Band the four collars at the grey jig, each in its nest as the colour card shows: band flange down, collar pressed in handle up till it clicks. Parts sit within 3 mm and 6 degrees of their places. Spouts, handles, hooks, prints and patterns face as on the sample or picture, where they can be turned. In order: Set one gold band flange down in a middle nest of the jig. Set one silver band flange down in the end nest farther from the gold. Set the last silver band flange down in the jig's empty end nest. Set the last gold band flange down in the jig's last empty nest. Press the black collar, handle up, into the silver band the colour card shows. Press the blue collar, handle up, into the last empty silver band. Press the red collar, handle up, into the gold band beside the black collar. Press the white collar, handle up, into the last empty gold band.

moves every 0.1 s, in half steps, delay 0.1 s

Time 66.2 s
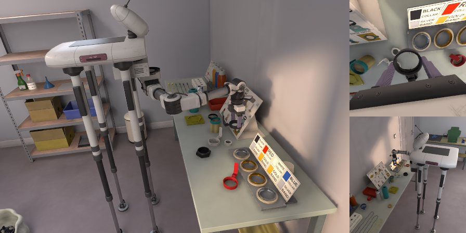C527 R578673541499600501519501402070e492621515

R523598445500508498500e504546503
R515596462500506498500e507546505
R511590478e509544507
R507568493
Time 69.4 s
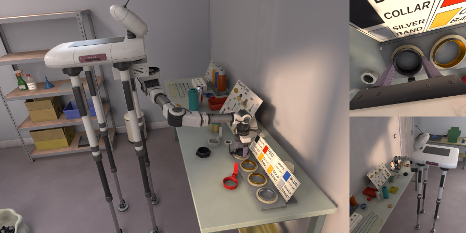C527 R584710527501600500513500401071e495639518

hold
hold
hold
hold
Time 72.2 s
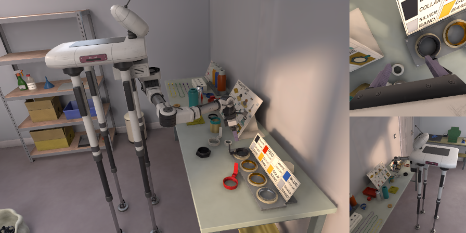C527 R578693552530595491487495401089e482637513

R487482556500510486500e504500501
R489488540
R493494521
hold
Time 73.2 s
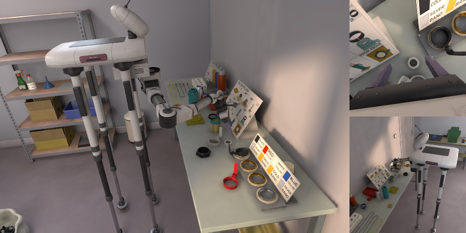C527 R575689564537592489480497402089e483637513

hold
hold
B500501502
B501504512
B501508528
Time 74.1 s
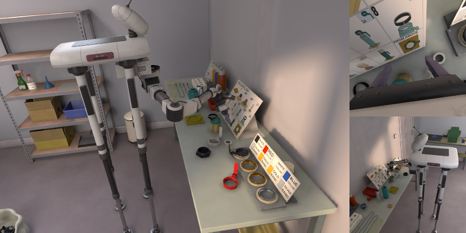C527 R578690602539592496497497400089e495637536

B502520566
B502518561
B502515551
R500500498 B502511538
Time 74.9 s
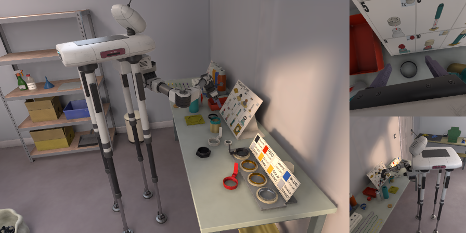C527 R570690652539592504520496402089e504637570

hold
hold
hold
hold
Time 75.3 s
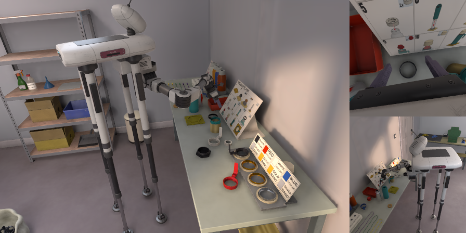C527 R570690652539592504520497402089e504637569

R499484504
R496470515
R487460538501502504500
R480458563501506508500
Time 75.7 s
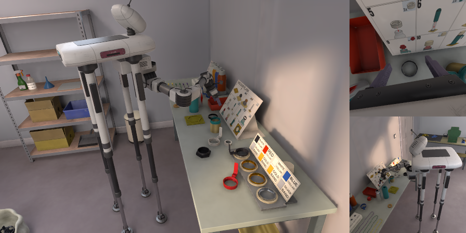C527 R569684656538593505519497402089e507635572

R475464588501508510500e565478564
R471474604502508512500e570478578
R470482613502510514500e570488590
R474488614502510514500e565494601
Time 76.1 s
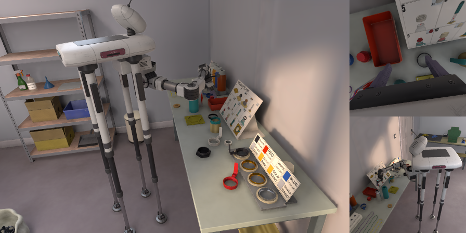C527 R563678677529596503513500401089e522631588

R478492616502510514500e557496604
R485496617502510514500e550498611
R491498618502510512500e541498616
R497500617502510512500e533498617
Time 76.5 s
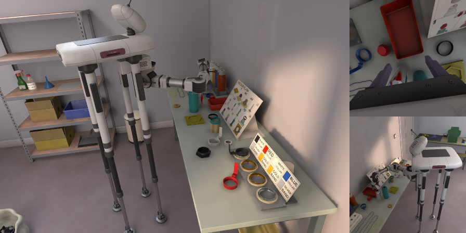C527 R559677703520598502505501400089e533630613

R503504617502510514500e523500618
R509506616502510514500e515498621
R515508617502510512500
R521514614502510512500
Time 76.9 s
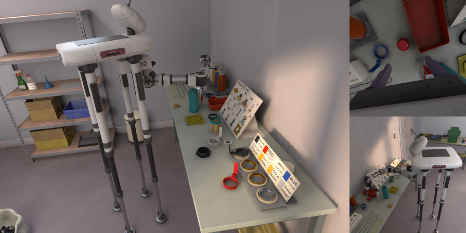C527 R560678728509600501496501400089e537630640

R526522612500510512500
R527534605500510512500
R525546590501508508500
R521554568502504504500
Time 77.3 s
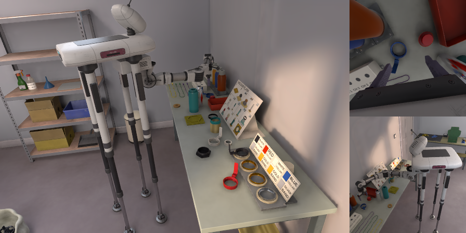C527 R565685751500600499489499401089e531631667

R515550538502502500500
R510538515
R506522503
hold
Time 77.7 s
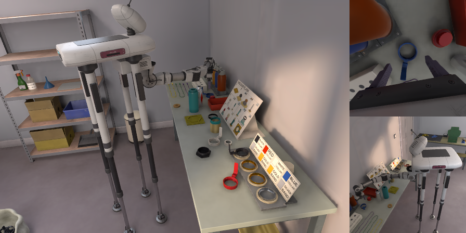C527 R567693756500600500488500401089e528635675

hold
hold
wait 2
R502500498
Re502494500
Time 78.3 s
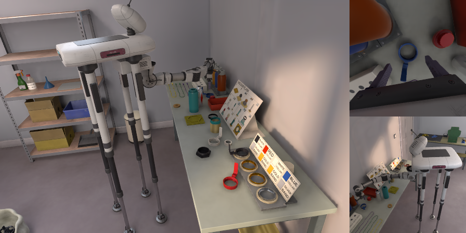C527 R567693756500600500488500401089e528635674

hold
hold
hold
R500518500
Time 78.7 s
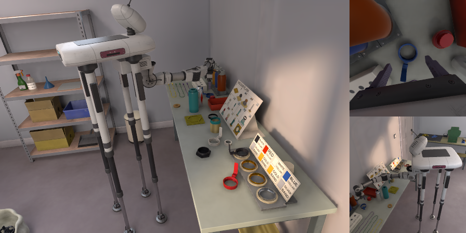C527 R568693756500600500488500401089e528634674

R500536500
R498548500
R500550500
R500550500
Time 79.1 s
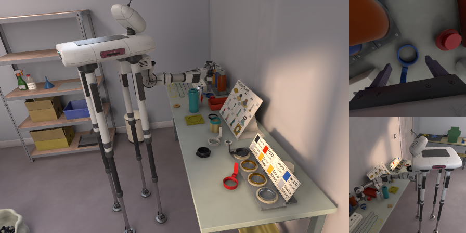C527 R567703756500600500488500401089e527639675

R500544500
R500538500
R502530500e497508506
R500522500e499504504
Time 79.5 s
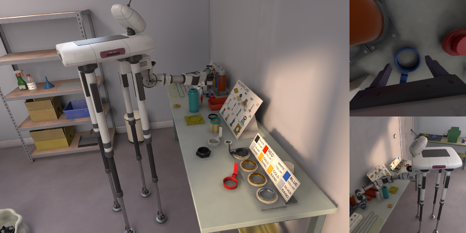C527 R567711756500600500488500401089e526643676

R500510500
R500504500
hold
R500500500500500500471
R500502500
hold
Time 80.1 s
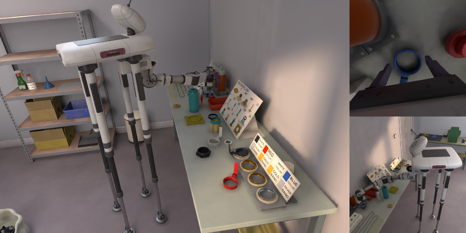C527 R567713756500600500488500401089e526643676

hold
hold
hold
hold
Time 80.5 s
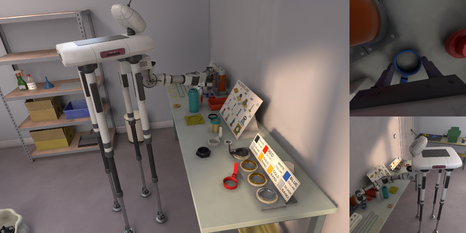C527 R568713756500600500488500401071e526643676

hold
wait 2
R500484500
R500464500
R500438500
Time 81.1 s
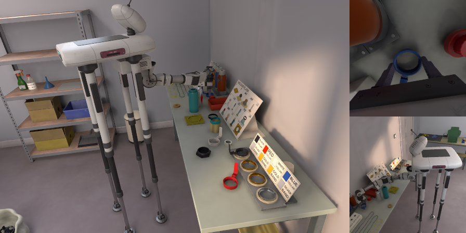C527 R568709756501600500488500401070e526642676

R498418498500496500500
R499400496500490500500e515446490
R499390490498486502500
R501390474498482500500
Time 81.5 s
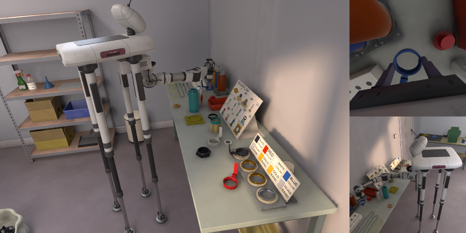C527 R567688755500600500495500400070e529631673

R502400451500480500500
R505420425500480500500
R506444403500480502500e528476402
R504470391498480502500
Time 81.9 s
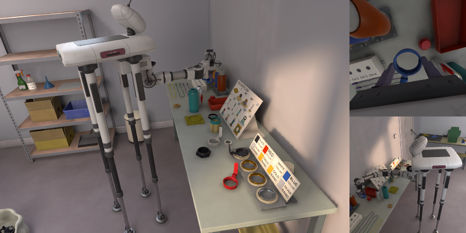C527 R568671740501600501510500400070e535624657

R505488382498480500500
R505498382500480500500
R505502380500482502500e498510387
R505504380498482502500e490506392
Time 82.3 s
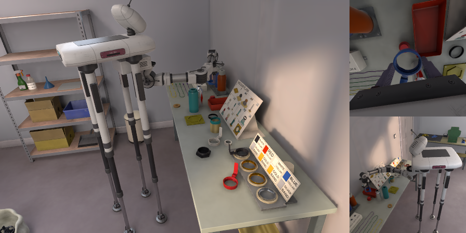C527 R569669715501600501524500403070e537626632

R507504382498480500500e484494393
R505504382500480500500e478478392
R505500382500480502500e471484397
R505500382498480502500e466502406
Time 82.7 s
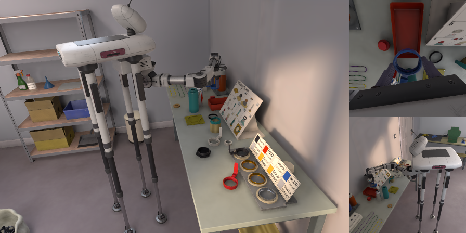C527 R571669689500600501539500408070e532624608

R505502382498480500500e460508408
R505502382500482500500e457506415
R506504384500484500500e453504419
R505510397498488500500
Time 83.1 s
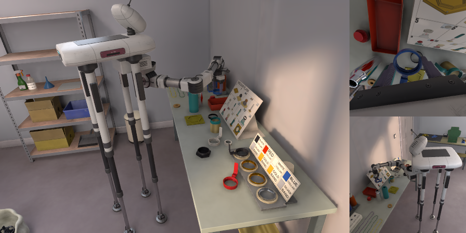C527 R572669663501600501551500414070e522625589

R503516415498492500500
R503520441
R502522466
R502514486
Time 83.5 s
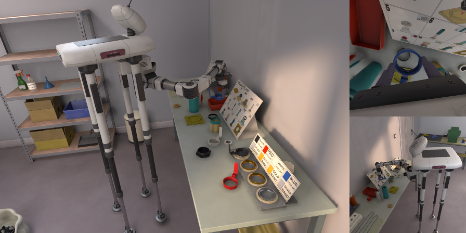C527 R572673649500600500554500416070e516628580

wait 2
R500500500
hold
B499497498
B498492494
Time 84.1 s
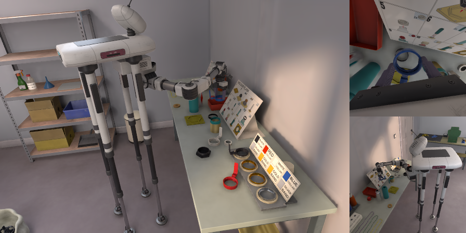C527 R573674649500600500554499416070e516629579

B497487489
B497481485
B496476481
B494472478
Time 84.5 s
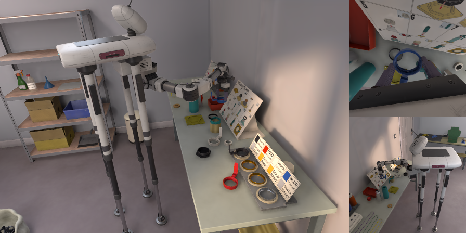C527 R576674636501600500551499414070e517629567

B493468474
B492465472
B491462470
B491460468
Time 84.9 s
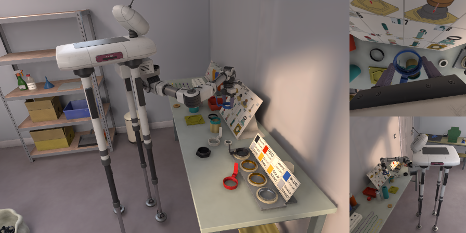C527 R582674607500600500544500410070e517629541

B491459466
B491459466
B490458467
B491459467
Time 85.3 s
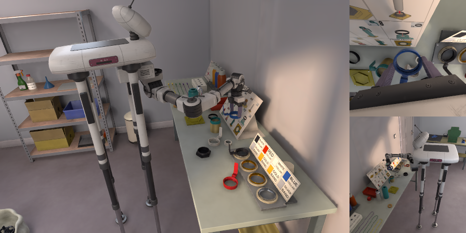C527 R586674570500600500535500406070e515629511

B491461468
B492463470
B492466473
B493470476
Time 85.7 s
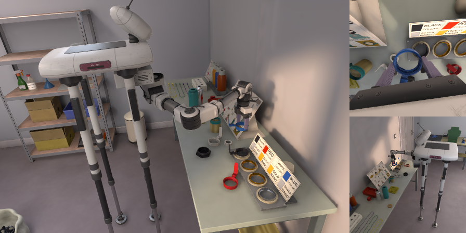C527 R586674535500600500526500403070e510629484

B494474479
B496478482
B497483486
B498489491
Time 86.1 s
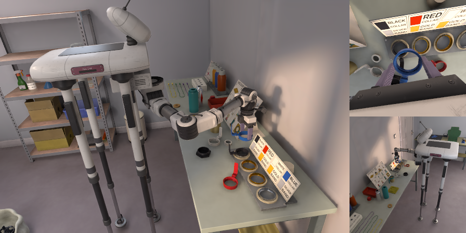C527 R585674513500600500520500402070e506629468

B499494495
hold
hold
hold
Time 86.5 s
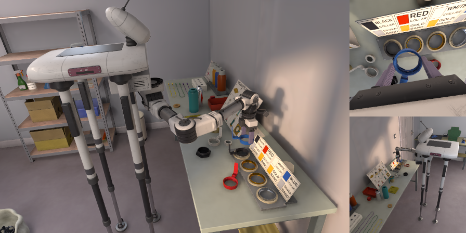C527 R584674508500600500518500402070e505629466

hold
hold
R502506484
R506512465500496500500
